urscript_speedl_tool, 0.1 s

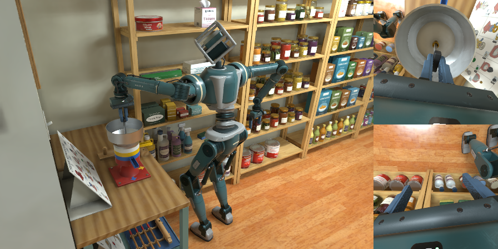R 542 995 1993, 0 100 -1, -72 0 -69, 110. L -321 627 1316, 1 100 -1, -88 1 -48, 13. Base. Camera 1751, 0 45 89, 100 0 0

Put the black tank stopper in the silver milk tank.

speedl(in_tool([0.000, 0.000, 0.000, 0.00, 0.00, 0.00]), a=5) # right
rq_move(0) # right
speedl(in_tool([0.001, 0.000, 0.026, 0.00, 0.00, 0.00]), a=5) # left
rq_move(255) # left
set_base([0.000, 0.000, 0.00])
